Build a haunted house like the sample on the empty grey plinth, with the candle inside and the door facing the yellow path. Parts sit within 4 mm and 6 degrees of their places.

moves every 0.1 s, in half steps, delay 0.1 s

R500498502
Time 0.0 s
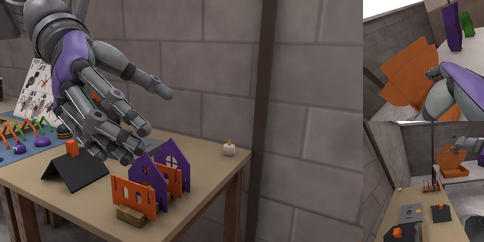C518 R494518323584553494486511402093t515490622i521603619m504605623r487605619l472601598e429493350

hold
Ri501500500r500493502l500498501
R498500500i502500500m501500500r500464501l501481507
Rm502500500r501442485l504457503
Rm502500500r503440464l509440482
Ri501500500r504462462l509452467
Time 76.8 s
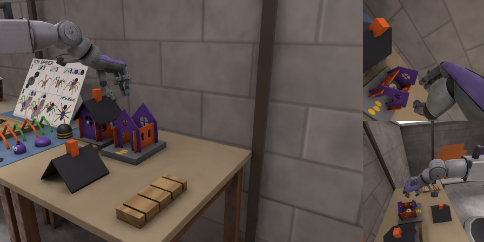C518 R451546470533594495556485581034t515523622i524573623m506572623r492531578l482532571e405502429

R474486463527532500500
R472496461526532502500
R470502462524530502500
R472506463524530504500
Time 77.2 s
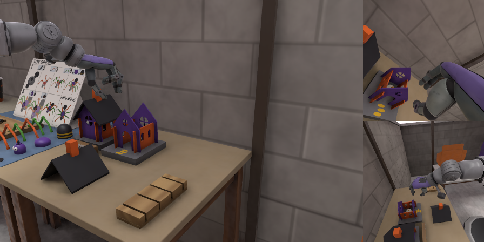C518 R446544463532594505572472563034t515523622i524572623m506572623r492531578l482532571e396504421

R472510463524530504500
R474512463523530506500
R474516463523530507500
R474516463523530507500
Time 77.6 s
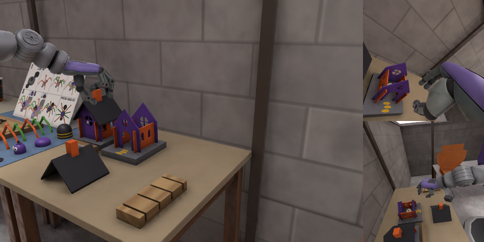C518 R440547456531594515584466541034t515523622i524572623m506572623r492531578l482532571e387508414

R473518465522530509500
R473518465520530509500
R476520463520530511500
R475520465518530510500
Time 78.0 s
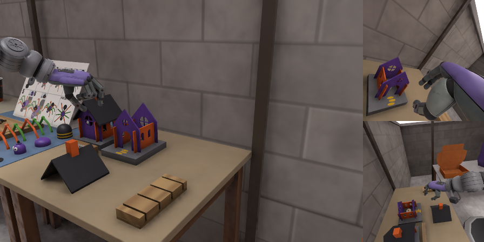C518 R435550450530593522592466520034t515523622i524572623m506572623r492531578l482532571e382511411

R475522465518530512500
R475522467517530514500
R477520468515530514500
R477522468513532513500
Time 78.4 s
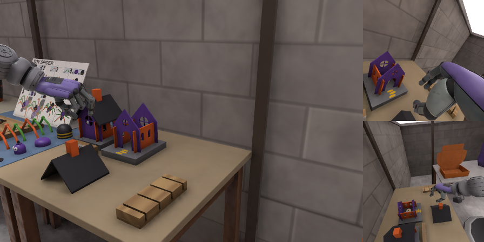C518 R430555443527592529596474494034t515523622i524572623m506572623r492531578l482532571e375514407

R477524468513532515500
R477526468513530515500
R476524470511530515500
R480522473511530515500
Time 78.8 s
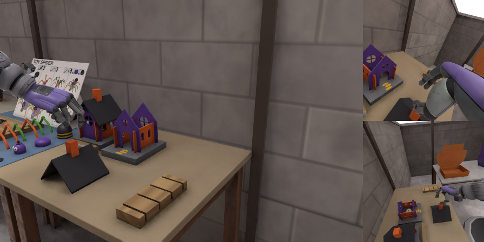C518 R425560437524592532594485471034t515523622i524572623m506572623r492531578l482532571e372516405

R485520478508532516500
R490518483507530516500
R492514490505526514500
R496508493501520513500
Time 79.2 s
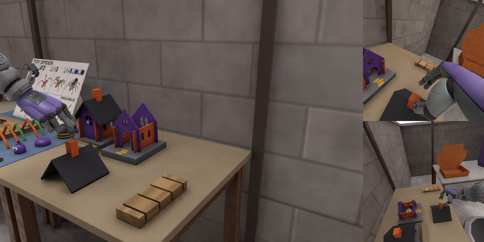C518 R422564433522592533587497452034t515523622i524572623m506572623r492531578l482532571e372517407

R499504498498512510500
hold
R500500500
hold
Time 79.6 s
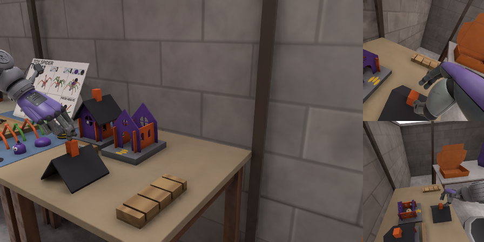C518 R422565433519593531585500447034t515523622i524572623m506572623r492531578l482532571e373516409

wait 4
R502500499
hold
hold
hold
R503510505
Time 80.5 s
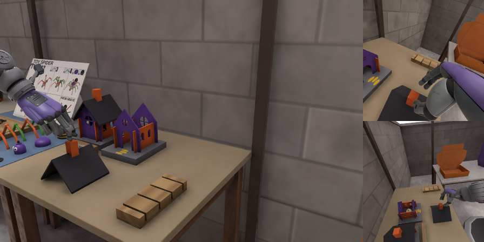C518 R422565433519593531585500447034t515523622i524572623m506572623r492531578l482532571e373516409

R504520509
R504530509
R503534505500502500500
R502532500
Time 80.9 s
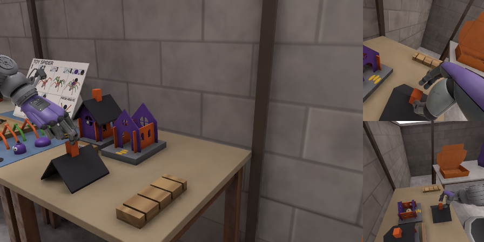C518 R423571435519593530585500447034t515523622i524572623m506572623r492531578l482532571e374521411

R500526500
R500520498
R500512500
hold
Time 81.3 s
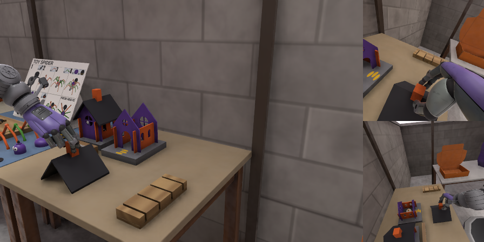C518 R423575435520593530584500446034t515523622i524572623m506572623r492531578l482532571e374524411

hold
R500500498
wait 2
Rt505510500i497494500
hold
Ri498494500
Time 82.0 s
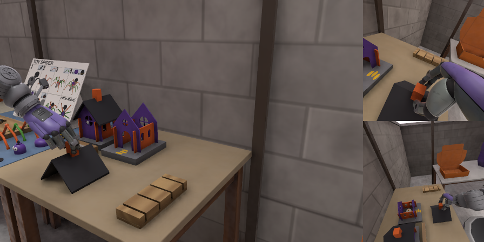C518 R423575435520593530584500446028t518528622i522569623m506572623r492531578l482532571e374524411

Rt502504500i500496500
Rt501503500i500496500
Rt501505500i500494499
Rt501506499i500493499
Rt502507498
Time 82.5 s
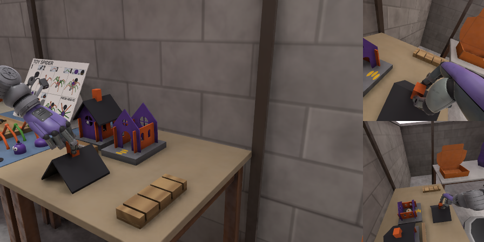C518 R423575435519593530584500446022t520532623i522565623m506572623r492531578l482532571e374524411

Rt502508497
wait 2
R500492500
R500486500
R500474500
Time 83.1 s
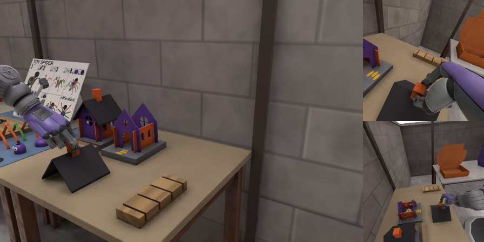C518 R423574435519593530584500446021t521532623i522565623m506572623r492531578l482532571e374524411

R504462501
R511448507
R522440513
R533430526502498499500
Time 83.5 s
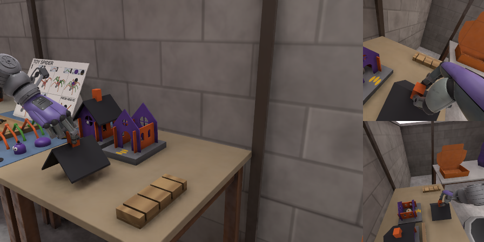C518 R425565436519593530584500446021t521532623i522565623m506572623r492531578l482532571e376516412

R544428539
R555428554
R564434567
R570442578499498498500
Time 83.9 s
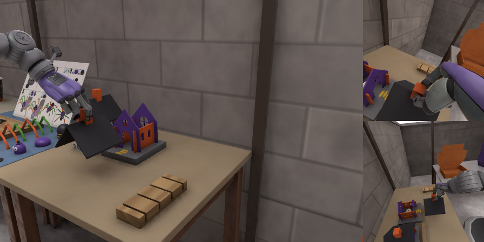C518 R436551446519593531585500447021t521532623i522565623m506572623r492531578l482532571e386505422

R569452584496498499500
R567462590496498501500
R566472594498498501500
R562484593497498503500
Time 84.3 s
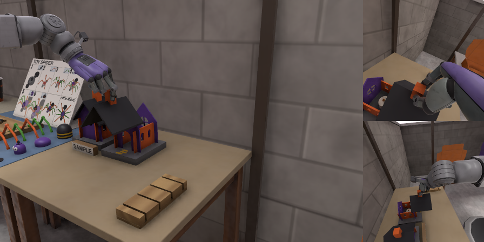C518 R450543464518594528585499448021t521532623i522565623m506572623r492531578l482532571e400498441

R553494589495498503500
R542504574495498503500
R530508556495498503500
R518512535
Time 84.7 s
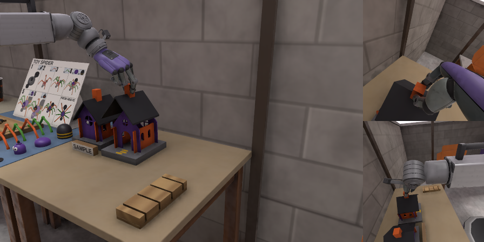C518 R459544479515596525586500449021t521532623i522565623m506572623r492531578l482532571e411497457

R510510521
R503506507
hold
hold
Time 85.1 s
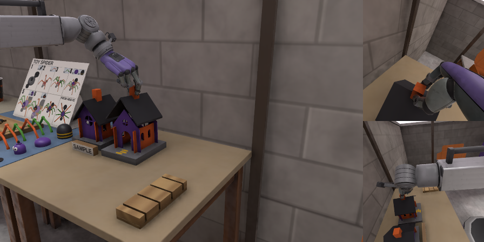C518 R460546482515596524586500449021t521532623i522565623m506572623r492531578l482532571e413499460

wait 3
R499496498
hold
hold
R499496498
hold
hold
R499500498
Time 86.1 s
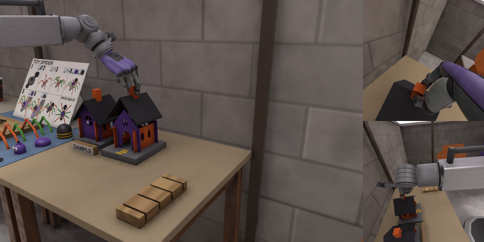C518 R460546482515596524586500449021t521532623i522565623m506572623r492531578l482532571e413499460

R499504496498496501500
R499506496497496503500
R499506498
R499508498
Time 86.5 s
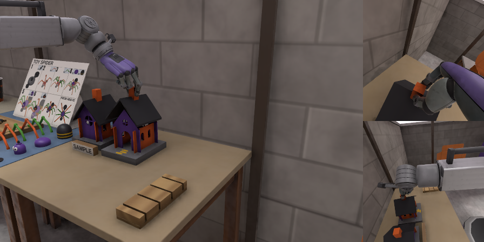C518 R460547482513596523587500451021t521532623i522565623m506572623r492531578l482532571e413500460

R499508498
R500506500
R501504502
R501502502502500499500
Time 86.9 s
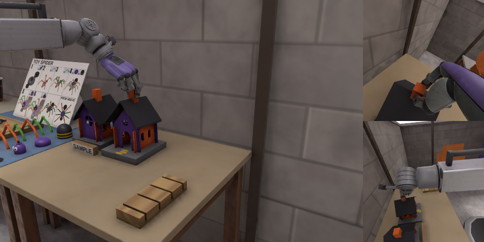C518 R460549482513596523587501451021t521532623i522565623m506572623r492531578l482532571e413501460

R500502498505500497500
R497504495507500496500
R496508493510500494500
R496508493509498496500
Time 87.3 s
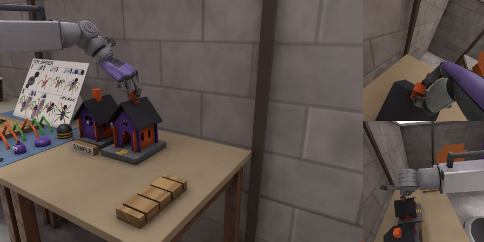C518 R460550482515595528587500451021t521532623i522565623m506572623r492531578l482532571e412503458

R497508493505500497500
R499508496502500499500
R499508498
R499506498
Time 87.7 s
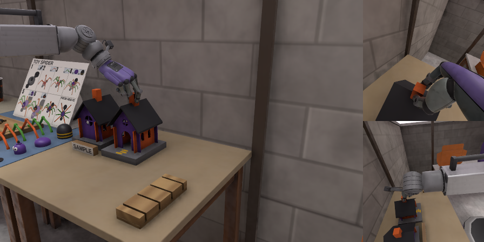C518 R460552482516594530587500451021t521532623i522565623m506572623r492531578l482532571e411506457

R499504498
R499504498
hold
hold
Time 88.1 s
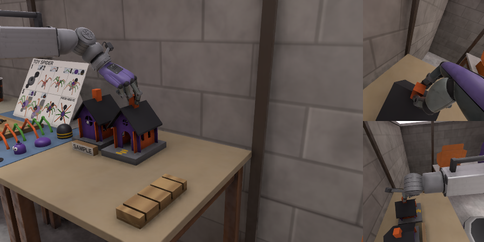C518 R460554482516594530587500451021t521532623i522565623m506572623r492531578l482532571e411507456

hold
Rt500501500i500497500
Rt501500500i500499500
Rt500499500i500501500m500501500
hold
Rt500499500i500501500m500502500
Ri500502500m500502500
Rt500495500i499506500m500505500
Rt497493500i500506500
Rt496494499i501504499m500502499
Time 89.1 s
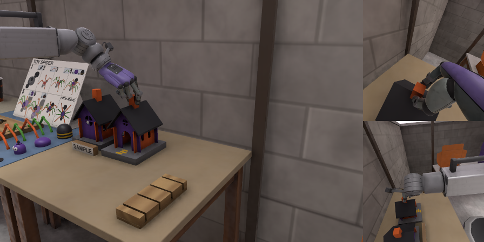C518 R460554481516594530587500451031t521528623i521570624m506577623r492531578l482532571e411507456

Rt496497499i502501499m500499500
Rt497499499m500498500
R500494498t498498500i501501500m500499500
R500488498t499495500i501505500m500504500
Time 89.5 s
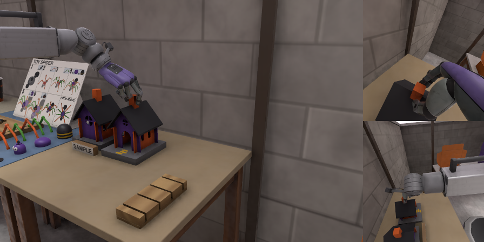C518 R460554481516594530587500451036t516523622i523572623m506576623r492531578l482532571e411506456

R500474498t499491500i500508500m500508500
R499456498t499489500i500510500m500510500
R494438492500498498500t500489500i500511500m500511500
R487424485501496496500t500489500i500511500m500511500
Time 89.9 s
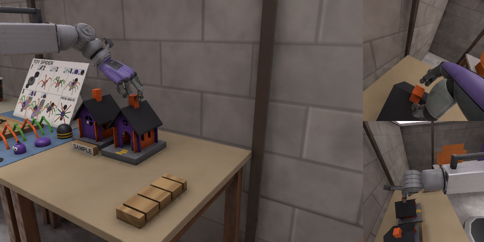C518 R460548481516594530587500451055t515513622i524582623m506585623r492531578l482532571e411500456

R475420467502490492500t500489500i500511499m500511500
R459420449500482490500t500492500m500507500
R442434433498478489500m500503500
R430454422495476488500m500499500
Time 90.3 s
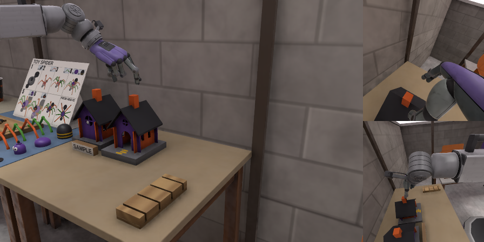C518 R454532474519593532591496459079t515501622i524594622m507597623r492531578l482532571e401489443

R430480422492474490500m500498500
R431502426492472492500
R442518439491474494500
R457528455491480494500
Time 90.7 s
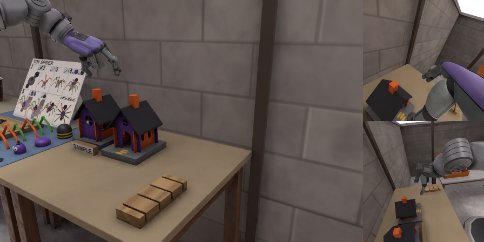C518 R440529459519593531597488477079t515500622i524594622m507595623r492531578l482532571e387490425

R470528470492484498500
R483522484
R494512492498496501500
hold
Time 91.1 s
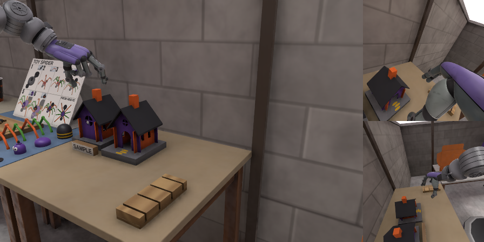C518 R434534454518594529598485487079t515500622i524594622m507595623r492531578l482532571e383494419

hold
hold
hold
hold
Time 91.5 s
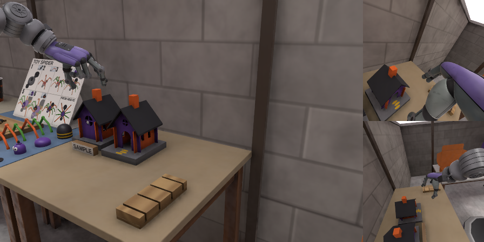C518 R434535454518594528598485487079t515500622i524594622m507595623r492531578l482532571e383494420

R500500498
hold
hold
hold
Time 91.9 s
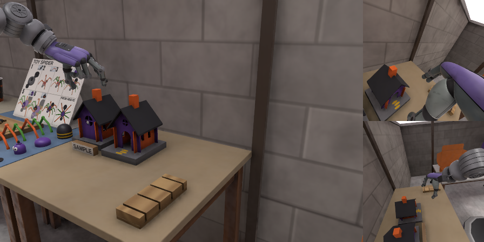C518 R434535454518594528598485487079t515500622i524594622m507595623r492531578l482532571e383494419

hold
